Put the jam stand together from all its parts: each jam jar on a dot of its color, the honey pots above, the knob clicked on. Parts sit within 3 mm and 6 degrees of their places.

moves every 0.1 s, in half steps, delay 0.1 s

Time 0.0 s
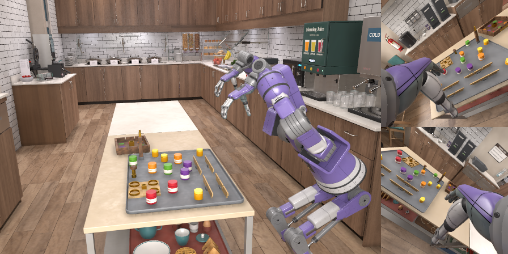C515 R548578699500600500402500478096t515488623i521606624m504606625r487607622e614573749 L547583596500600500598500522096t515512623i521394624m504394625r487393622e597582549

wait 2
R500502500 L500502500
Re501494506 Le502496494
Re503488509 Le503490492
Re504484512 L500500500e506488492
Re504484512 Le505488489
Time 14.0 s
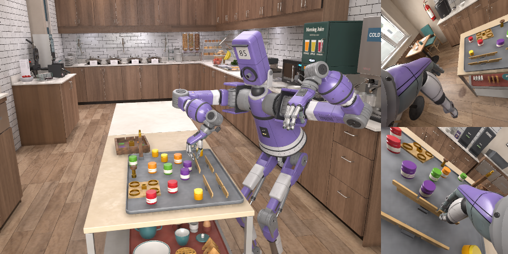C515 R500642638500600500401500483000t515540624i523555625m506554626r490540562e482580703 L598583557500600500575500566096t515512623i521394624m504394625r487393622e673582585

R444446554500498500500t501515495r500500497
R428462567499498502500
R419484576499498502500r500501497
R418496575499496502500
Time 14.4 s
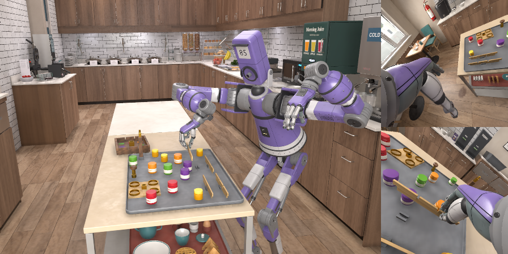C515 R488634649500600500402500482000t515540625i523555625m506554626r490540559e482577726 L598583557500600500575500566096t515512623i521394624m504394625r487393622e673582585

R418498575e523512615
R418498577501498503500r500501498e529510607
R417496579499498502500e536514600
R418498577499498502500e539518592
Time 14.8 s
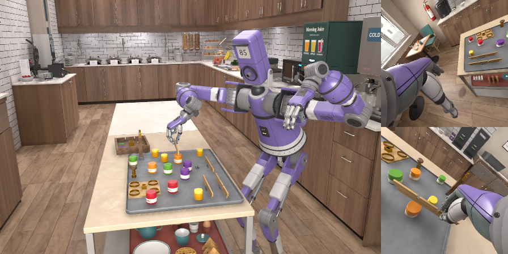C515 R469634668499600499402499479000t515540625i523555625m506554626r490542556e488580749 L598583557500600500575500566096t515512623i521394624m504394625r487393622e673581585

R417498576499498502500e541516579
R418498575499496502500
R417498576
R419498576501498503500
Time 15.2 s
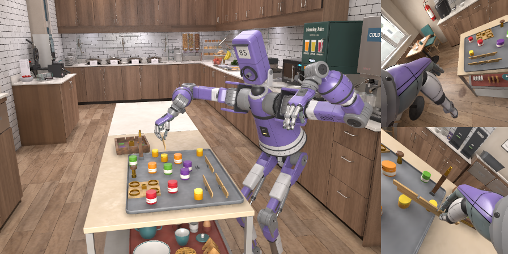C515 R453633682498600498403498477000t515540625i523555625m506554626r490542556e496584763 L598583557500600500575500566096t515512623i521394624m504394625r487393622e673581585

R418498577501498503500
R417498579499498502500
R419498576499498502500
R417498576499498502500
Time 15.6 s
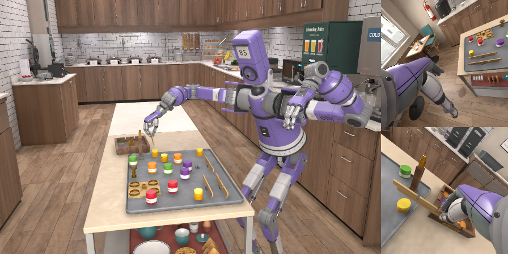C515 R436633698498600498403497476000t515540625i523555625m506554626r490542556e501585770 L598583557500600500575500566096t515512623i521394624m504394625r487393622e673581585

R418498575501496503500
R421500574
R427506569499498502500
R441518554499498502500
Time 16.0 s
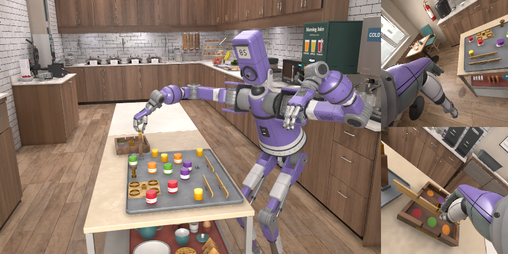C515 R419633713497600498404497474000t515540625i523555625m506554626r490542556e501585769 L598583557500600500575500566096t515512623i521394624m504394625r487393622e673581585

R461526536
R482526516
R495522504
R500516500
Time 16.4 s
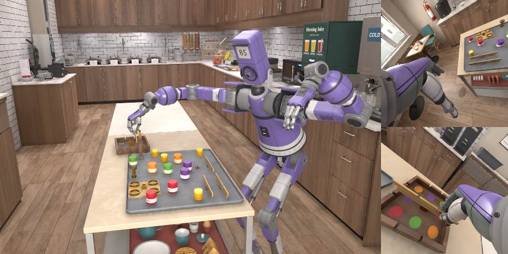C515 R411638720497600497404496473000t515540625i523555625m506554626r490542556e500586768 L598583557500600500575500566096t515512623i521394624m504394625r487393622e673581585

R501508498
hold
R500500500
hold
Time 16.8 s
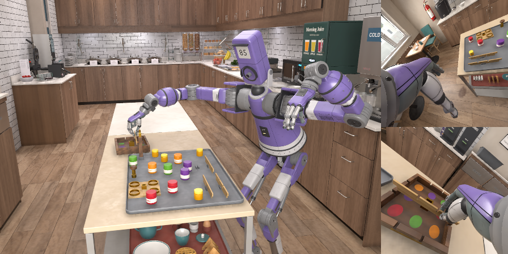C515 R411639720496600497404496473000t515540625i523555625m506554626r490542556e500586768 L598583557500600500575500566096t515512623i521394624m504394625r487393622e673581585

hold
R500502500500498500500
R502504501502496501500t500515494r500501500
R503508499502494501500
R503512499502494501500
R500514500
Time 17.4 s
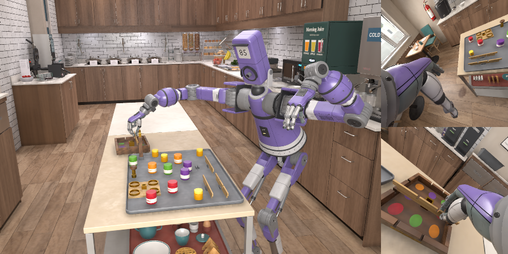C515 R412640720496600498405495470000t514540624i523555625m506554626r490543556e500586768 L598583557500600500575500566096t515512623i521394624m504394625r487393622e673581585

R500514500
R500510500
R500506500
hold
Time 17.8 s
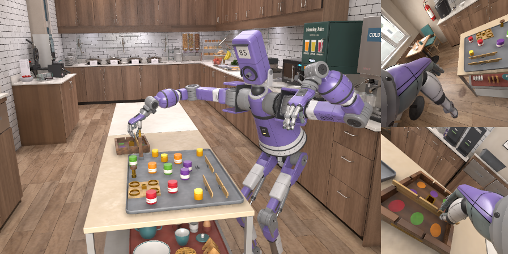C515 R412643720496600499405495469000t514540624i523555625m506554626r490543556e500586768 L598583557500600500575500566096t515512623i521394624m504394625r487393622e673581585

hold
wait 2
R501500498499502502500
R501502498
R500506500
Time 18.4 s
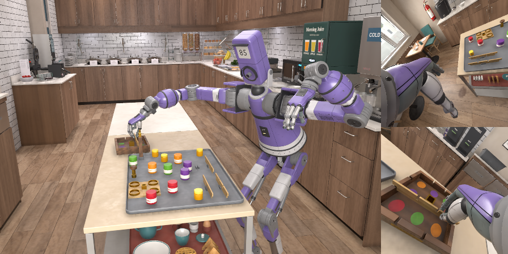C515 R412643720495600498405494470000t514540624i523555625m506554626r490543556e500586768 L598583557500600500575500566096t515512623i521394624m504394625r487393622e673581585

R500510500
R500514500
R500518500497500501500
R500518500
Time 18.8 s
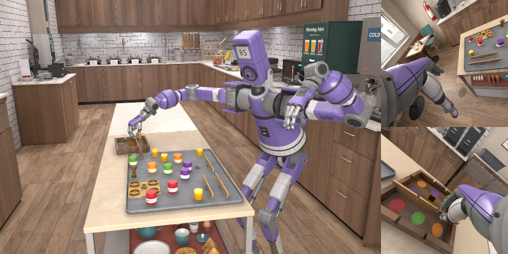C515 R412646720495600498405495470000t514540624i523555625m506554626r490543556e500587768 L598583557500600500575500566096t515512623i521394624m504394625r487393622e673581585

R499514502
R500508500
Rt500511496i499494498m500494498
Rt500504499i500498499m500498499
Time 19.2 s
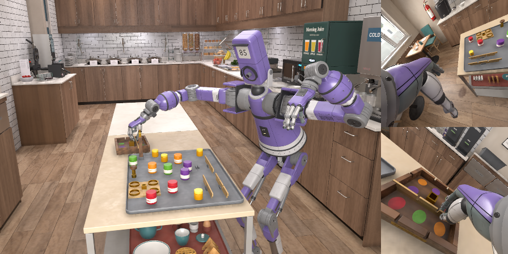C515 R412648720495600497405494470000t514540624i523555625m506554626r490543556e500587768 L598583557500600500575500566096t515512623i521394624m504394625r487393622e673581585

Rt500499500i500501500m500501500
Rt500499500i500501500m500501500
Rt500498500i500502500m500502500
Rt500498500i500502500m500502500
Rt500494500i500506500m500506500r500499502
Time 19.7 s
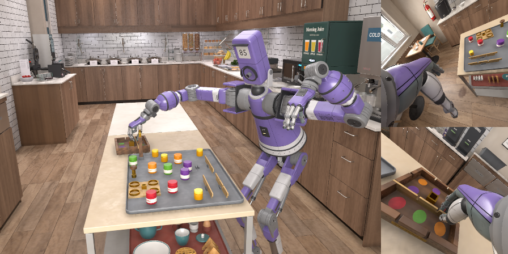C515 R412648720495600497405494470006t514537625i523557625m506557626r490543556e500587768 L598583557500600500575500566096t515512623i521394624m504394625r487393622e673581585

Ri500505500r500499505
Rt501496500i500503500m500504499r500497506
Rr500498506
Rr500499505
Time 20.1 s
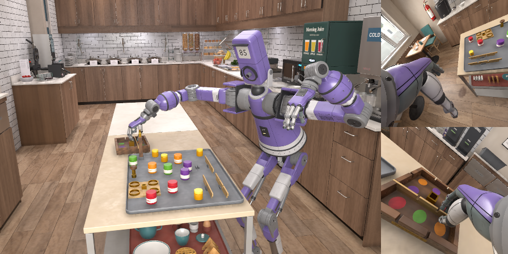C515 R412648720495600497405494470015t515532625i523562625m506562625r490540562e500587768 L598583557500600500575500566096t515512623i521394624m504394625r487393622e673581585

hold
Rr500500502
hold
Rr500500501
R500498500
R500490500
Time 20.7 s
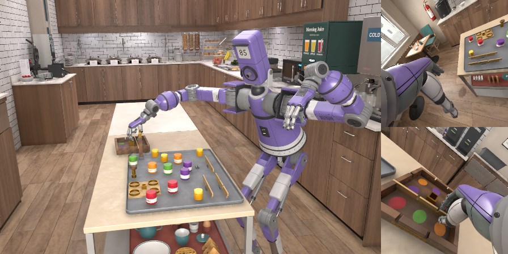C515 R412648720495600497405494470015t515532625i523562625m506562625r490540566e500587768 L598583557500600500575500566096t515512623i521394624m504394625r487393622e673581585

R501478498498500499500
R512464486
R527456468
R547464442500502500500
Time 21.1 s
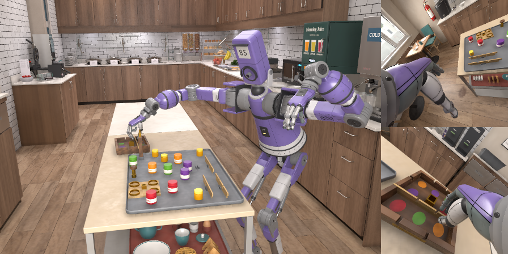C515 R413643718495600496405494470016t515532625i523562625m506562625r490540566e501586769 L598583557500600500575500566096t515512623i521394624m504394625r487393622e673581585

R562480423501504498500
R572490411
R572496411501502498500
R575498408501502498500
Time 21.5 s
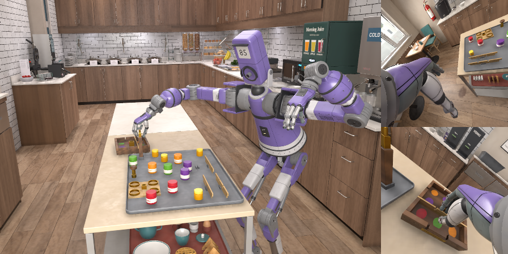C515 R429638700495600497404495472016t515532625i523562625m506562625r490540566e500586768 L598583557500600500575500566096t515512623i521394624m504394625r487393622e673581585

R572498409501502498500
R572498411e468494461
R572498411499502497500e465490452
R574496410
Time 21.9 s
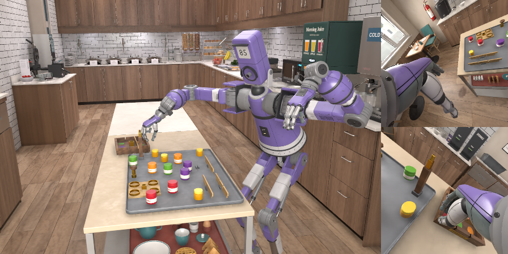C515 R442638683496600497404495474016t515532625i523562625m506562625r490540566e494585760 L598583557500600500575500566096t515512623i521394624m504394625r487393622e673581585

R572498411501502498500
R574498410501502498500
R574498410501502498500
R574498410501502498500e465492406
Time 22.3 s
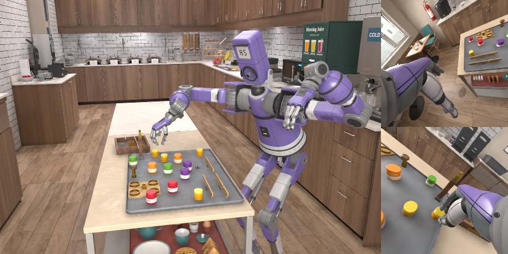C515 R458637664497600498403496475016t515532625i523562625m506562625r490540566e486585745 L598583557500600500575500566096t515512623i521394624m504394625r487393622e673582585

R575498408501502498500e469490399
R574498410501502498500e477492392
R575498408501502498500e484496385
R571498413501502498500e493498389
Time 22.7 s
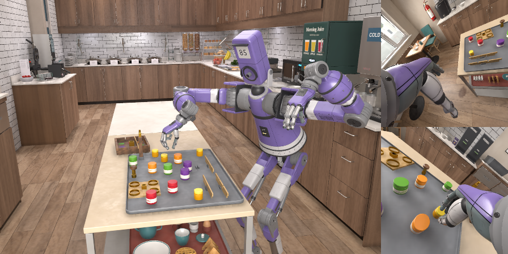C515 R473637645497600499403497477016t515532625i523562625m506562625r490540566e481583722 L598583557500600500575500566096t515512623i521394624m504394625r487393622e673582585

R574496410499502497500e503500381
R572498411501502498500e512498383
R575498408500502500500e522502379
R574496410500502500500e531502383
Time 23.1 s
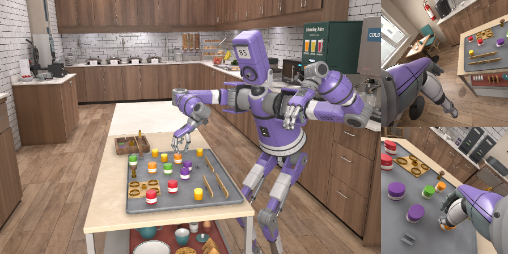C515 R489636626498600499402498479016t515532625i523562625m506562625r490540566e483583697 L598583557500600500575500566096t515512623i521394624m504394625r487393622e673582585

R575498411499502497500e539504389
R574496410499502497500e548498394
R574498410500502500500e557500398
R574498410500502500500e565500401
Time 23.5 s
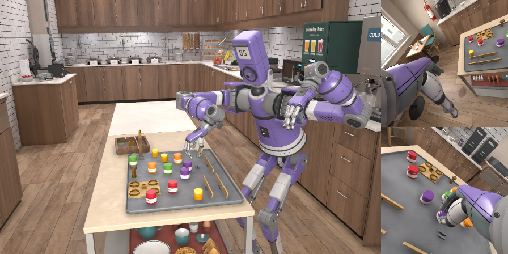C515 R506636605499600500402499481016t515532625i523562625m506562625r490540566e493583675 L598583557500600500575500566096t515512623i521394624m504394625r487393622e673581585

R574498410500502500500e570504407
R572500411500502500500e577506415
R567502420498502499500e578506425
R555516433498502499500e568510442
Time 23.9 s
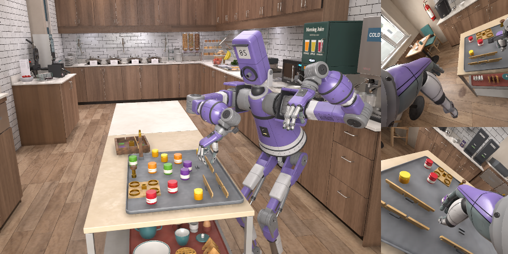C515 R520635589499600501402500482016t515532625i523562625m506562625r490540566e509584657 L598583557500600500575500566096t515512623i521394624m504394625r487393622e673581585

R539528454e550516462
R516526477
R504524493
R500516500
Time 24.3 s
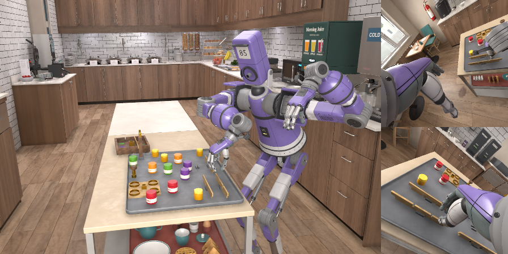C515 R527640580500600500401500483016t515532625i523562625m506562625r490540566e516587651 L598583557500600500575500566096t515512623i521394624m504394625r487393622e673582585

R500508500
R500504500
hold
hold
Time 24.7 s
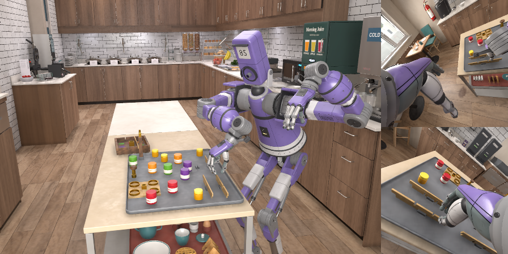C515 R527642580500600500401500483016t515532625i523562625m506562625r490540566e516588651 L598583557500600500575500566096t515512623i521394624m504394625r487393622e673582585

hold
R499508502
R499516502
R499528502
R497536501t500504500i500498500m500498500
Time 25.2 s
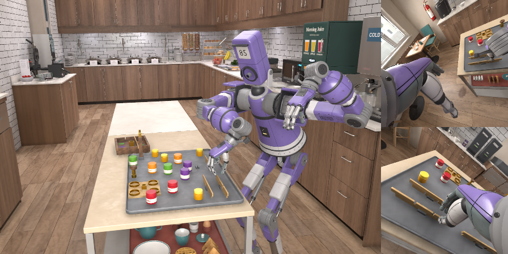C515 R526645581500600500401500483016t515532625i523562625m506562625r490540566e516589651 L598583557500600500575500566096t515512623i521394624m504394625r487393622e673582585

R500532500t500506500i500495500m500496500
R500522500t500506500m500496500
R500510500t500506500i500495500m500495500
Rt500505500i500495500m500495500
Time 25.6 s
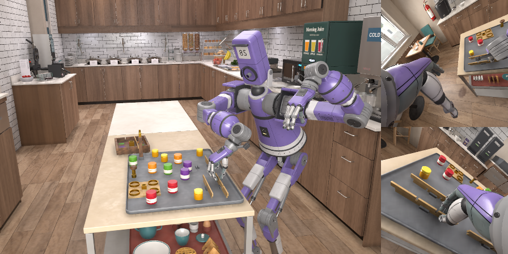C515 R526650581500600500401500483006t515537625i524557625m506558625r490540566e516592651 L598583557500600500575500566096t515512623i521394624m504394625r487393622e673582585

Rt500506500i500495500m500495500
Rt500503499i500499500m500499500
R500500500t501509497i499497499m500498499r500500499
R500492500t501515494i499495497m500496497r500500497
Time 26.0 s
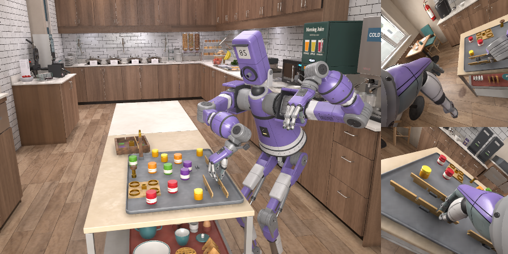C515 R526650581500600500401500483002t515538626i524555626m506556626r490540566e516592651 L598583557500600500575500566096t515512623i521394624m504394625r487393622e673582585

R499478502t502517493i498492496m500494496
R497456505t501516494r500500497
R493440514t501515495i498492497m499493497r500500497
R481436543
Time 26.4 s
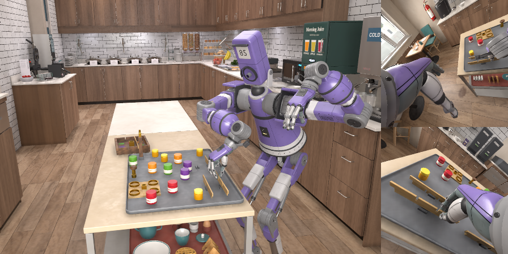C515 R526642582500600500401500483000t515541624i524555625m507556625r490540562e514588653 L598583557500600500575500566096t515512623i521394624m504394625r487393622e673582585

R469446571500498500500r500500497e436462551
R459466588e427446569
R456484601r500501497e431442576
R452496606502498501500e432462586
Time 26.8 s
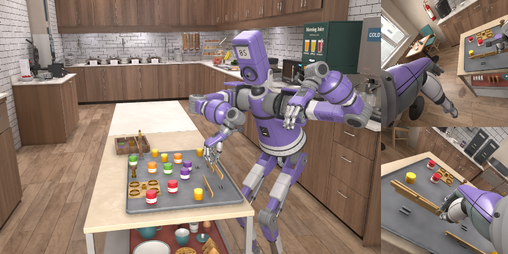C515 R519634597499600499402499482000t515541625i524556625m506556625r490540559e500579666 L598583557500600500575500566096t515512623i521394624m504394625r487393622e673581585

R452498603e440460588
R449502603r500501498e446470594
R448496598e452480598
R444502600501498498500e455494609
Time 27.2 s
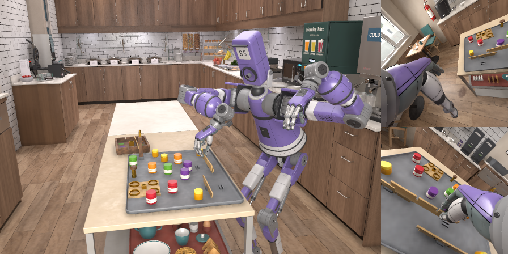C515 R509634618499600499402498481000t515541625i524556625m506556625r490542557e488573685 L598583557500600500575500566096t515512623i521394624m504394625r487393622e673581585

R441502598e462496617
R438498595502498501500
R437498593
R436500590
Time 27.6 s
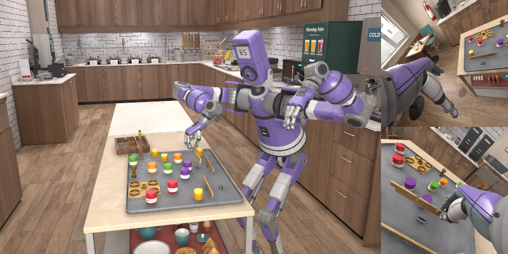C515 R495634640499600499402498479000t515541625i524556625m506556625r490542556e482573710 L598583557500600500575500566096t515512623i521394624m504394625r487393622e673581585

R432500589500498500500
R429498587
R426498588
R424498584501498503500
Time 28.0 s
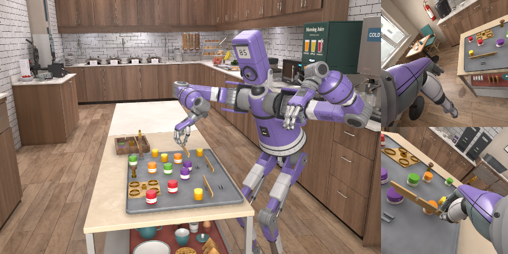C515 R482633657499600499402499478000t515541625i524556625m506556625r490542556e484577738 L598583557500600500575500566096t515512623i521394624m504394625r487393622e673581585

R423498578
R421498577
R419498576499500502500
R416500574499498502500
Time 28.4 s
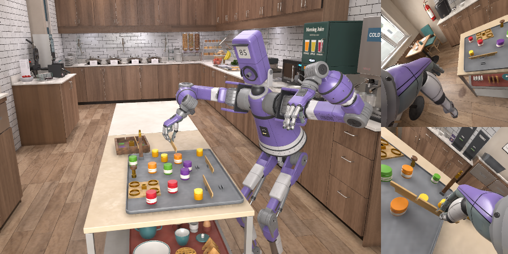C515 R465633673498600499403498477000t515541625i524556625m506556625r490542556e492582758 L598583557500600500575500566096t515512623i521394624m504394625r487393622e673581585

R413500571
R411498570
R409498566499498502500
R408498563
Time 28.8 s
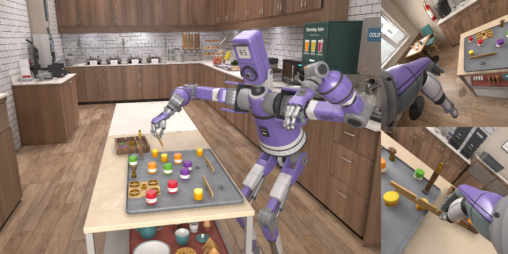C515 R447633688498600498403497476000t515541625i524556625m506556625r490542556e499585767 L598583557500600500575500566096t515512623i521394624m504394625r487393622e673581585

R406498564
R403498560499498502500
R404500556
R404500553
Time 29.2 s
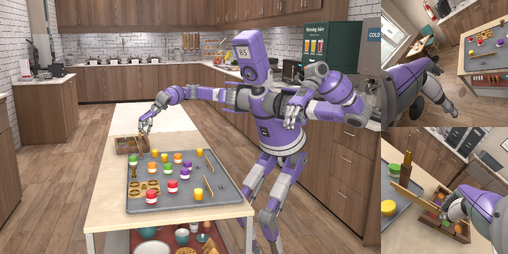C515 R427632701497600498403497474000t515541625i524556625m506556625r490542556e499585767 L598583557500600500575500566096t515512623i521394624m504394625r487393622e673581585

R402500552501500503500e478488473 Le500502500
R405502547501498503500
R412504544
R430520535
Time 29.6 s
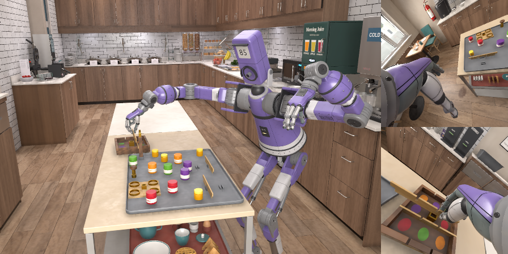C515 R407633712497600497404496473000t515541625i524556625m506556625r490542556e493583760 L598583557500600500575500566096t515512623i521394624m504394625r487393622e673582585

R453528523501500503500
R477528509
R493522503
R501514498
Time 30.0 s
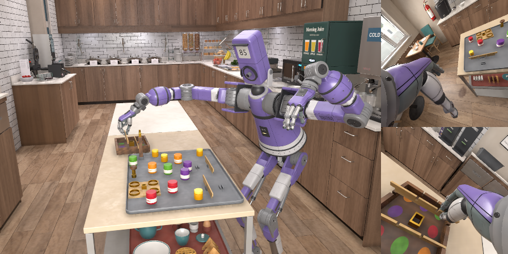C515 R398638716496600498404496473000t515541625i524556625m506556625r490542556e491584755 L598583557500600500575500566096t515512623i521394624m504394625r487393622e673582585

R501508498
hold
hold
hold
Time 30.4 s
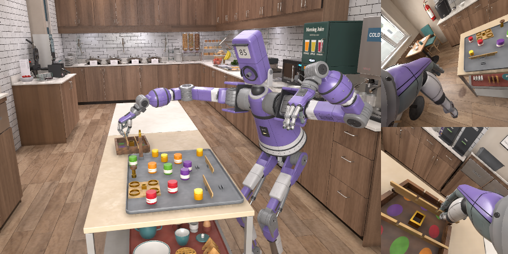C515 R398639716496600498404495473000t515541625i524556625m506556625r490542556e491584755 L598583557500600500575500566096t515512623i521394624m504394625r487393622e673582585

hold
R503506499
R503512499500502500500
R503516499t502514494r500501500
R500514500
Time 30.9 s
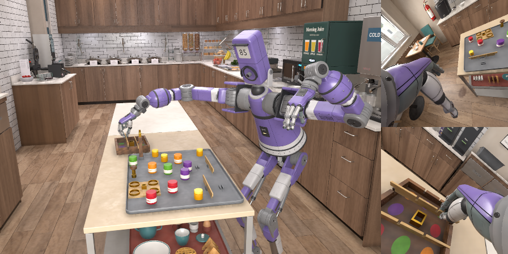C515 R399641716496600498403495474000t515541625i524556625m506556625r490542556e491585756 L598583557500600500575500566096t515512623i521394624m504394625r487393622e673582585

R500510500
R500506500
hold
hold
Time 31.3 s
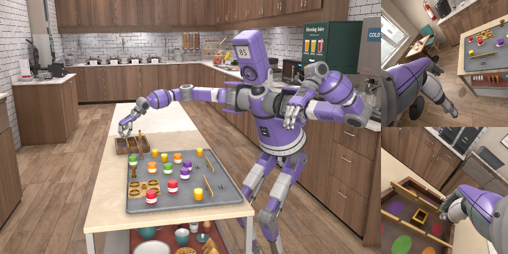C515 R398643716496600498403495474000t515540624i524555625m506556625r490543556e491585755 L598583557500600500575500566096t515512623i521394624m504394625r487393622e673582585

hold
R499502502
R499504502501500503500
R500508500
R502510501
R500514500
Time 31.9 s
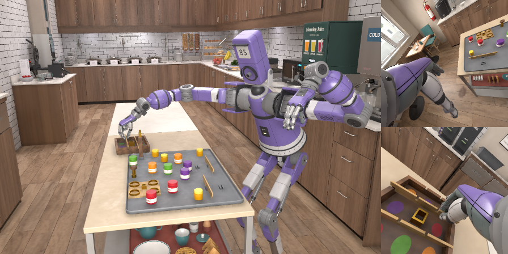C515 R398644716494600498404494474000t515540624i524555625m506556625r490543556e491586756 L598583557500600500575500566096t515512623i521394624m504394625r487393622e673582585

R499516502498500499500
R499516502
R500514500497500501500
R500510500
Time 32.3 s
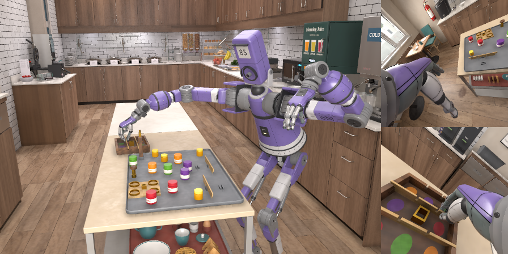C515 R398648716495600497404494474000t515540624i524555625m506556625r490543556e491586755 L598583557500600500575500566096t515512623i521394624m504394625r487393622e673582585

Rt502511496i499494498m500495497
Rt501504499i500498499m500498499
Rt500499500i500501500m500501500
Rt500499500i500502500m500501500
